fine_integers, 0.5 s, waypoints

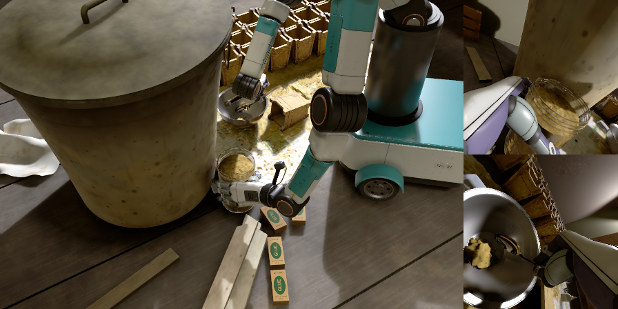R 415 -104 102, -36 -27 -89, 35 -93 14, 0, tips 15 41 121, 24 53 121, 6 55 122, -8 29 64, -17 31 56. L 419 291 127, 43 -80 -43, -88 -47 0, 93, tips 9 16 119, 22 -114 112, 4 -101 123, -13 -96 120, -28 -112 91. Camera 182 1193 1204, 18 -67 -72, -98 -22 -4
41529,-10425,10235,28242,4668,-6038,0,1501,4132,12059,2370,5308,12069,619,5510,12243,-791,2900,6399,-1722,3090,5633,41887,29129,12683,19464,-11713,12339,9310,938,1613,11912,2164,-11437,11205,375,-10061,12321,-1298,-9597,11952,-2796,-11157,9095

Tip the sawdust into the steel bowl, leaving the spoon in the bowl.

43099,-11293,9432,29679,5433,-7352,0,1641,5206,11583,2235,4813,11869,552,5107,12025,-817,2918,6312,-1701,3102,5741,41908,29072,12634,19459,-11714,12342,9310,595,1183,11981,2166,-11529,11182,391,-9564,12371,-1320,-9194,12011,-2787,-11175,9086
